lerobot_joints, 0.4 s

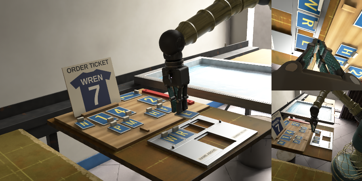R joints 128 42 51 112 115 76 -8, 667 -199 78, -8 -6 -99, 90 -44 -5, 9. Torso joints 479. Base. Camera 412 830 471, 36 -88 -30, -93 -36 -5
{"j1.pos": 127.8, "j2.pos": 41.7, "j3.pos": 50.8, "j4.pos": 111.7, "j5.pos": 114.5, "j6.pos": 75.6, "j7.pos": -8.4, "grip.pos": 8, "t1.pos": 479.3, "forward.pos": 0.0, "left.pos": 0.0, "turn_left.pos": 0.0}

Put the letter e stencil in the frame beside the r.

{"j1.pos": 126.5, "j2.pos": 41.1, "j3.pos": 50.0, "j4.pos": 114.6, "j5.pos": 113.4, "j6.pos": 73.4, "j7.pos": -5.6, "grip.pos": 0, "t1.pos": 479.4, "forward.pos": 0.1, "left.pos": 0.0, "turn_left.pos": 0.0}
